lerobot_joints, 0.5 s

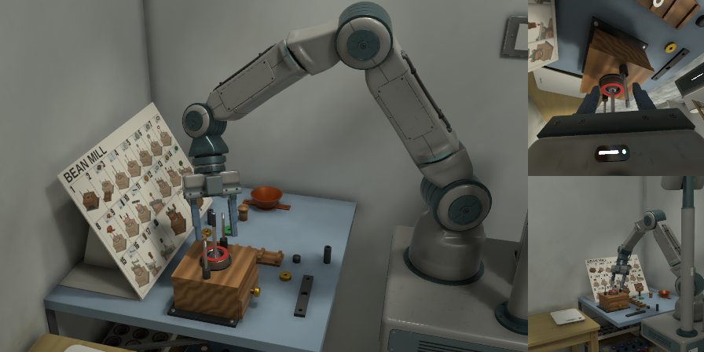R joints -18 28 -14 102 34 67 49, 511 157 134, -22 40 -89, -87 -49 0, 60. Torso joints 431. Camera 169 1090 767, 23 -86 -46, -97 -26 1
{"j1.pos": -18.1, "j2.pos": 27.7, "j3.pos": -13.5, "j4.pos": 101.6, "j5.pos": 33.8, "j6.pos": 67.0, "j7.pos": 48.5, "grip.pos": 55, "t1.pos": 431.4}

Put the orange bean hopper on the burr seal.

{"j1.pos": -11.6, "j2.pos": 25.4, "j3.pos": -18.8, "j4.pos": 103.8, "j5.pos": 26.2, "j6.pos": 65.4, "j7.pos": 42.4, "grip.pos": 59, "t1.pos": 431.3}
